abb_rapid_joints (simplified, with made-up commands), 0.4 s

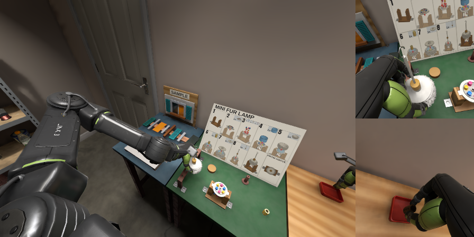R joints 65 49 -66 59 -129 55 -139, 638 -457 93, -1 0 -100, 91 -42 -1, 4, tips 16 32 124, 16 58 125, 6 45 63, -10 43 56, -22 42 51. L joints 99 57 -121 136 -150 54 -64, 406 122 153, 4 -41 -91, -100 -8 -1, 32, tips 15 -13 124, 15 -77 125, 6 -44 64, -10 -42 57, -21 -41 52. Torso joints 450. Base. Camera 101 39 633, 71 36 -61, 46 -89 0
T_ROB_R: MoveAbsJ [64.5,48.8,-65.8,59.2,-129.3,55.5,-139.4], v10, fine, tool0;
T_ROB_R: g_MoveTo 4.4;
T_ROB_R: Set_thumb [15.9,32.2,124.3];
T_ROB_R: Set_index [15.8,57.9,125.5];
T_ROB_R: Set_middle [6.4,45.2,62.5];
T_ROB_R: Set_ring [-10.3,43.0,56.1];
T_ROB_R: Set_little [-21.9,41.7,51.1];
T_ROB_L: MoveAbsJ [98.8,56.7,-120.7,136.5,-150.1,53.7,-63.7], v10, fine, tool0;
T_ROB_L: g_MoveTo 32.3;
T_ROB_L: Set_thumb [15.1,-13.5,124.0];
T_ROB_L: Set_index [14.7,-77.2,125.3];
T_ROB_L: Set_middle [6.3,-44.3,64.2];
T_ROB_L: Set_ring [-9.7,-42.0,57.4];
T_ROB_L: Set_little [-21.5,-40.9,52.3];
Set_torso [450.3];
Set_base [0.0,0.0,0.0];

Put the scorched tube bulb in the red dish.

T_ROB_R: MoveAbsJ [64.3,45.4,-66.1,51.4,-128.9,51.6,-142.4], v80, fine, tool0;
T_ROB_R: g_MoveTo 0.0;
T_ROB_R: Set_thumb [16.9,44.1,120.3];
T_ROB_R: Set_index [17.7,47.5,121.5];
T_ROB_R: Set_middle [6.3,45.4,63.1];
T_ROB_R: Set_ring [-10.6,42.6,55.6];
T_ROB_R: Set_little [-21.4,41.1,51.1];
T_ROB_L: MoveAbsJ [98.8,56.8,-120.7,136.6,-150.2,53.7,-63.7], v10, fine, tool0;
T_ROB_L: g_MoveTo 16.8;
T_ROB_L: Set_thumb [15.3,-20.6,123.3];
T_ROB_L: Set_index [15.5,-69.9,124.5];
T_ROB_L: Set_middle [6.3,-44.3,64.6];
T_ROB_L: Set_ring [-10.6,-41.8,57.7];
T_ROB_L: Set_little [-21.1,-40.5,52.6];
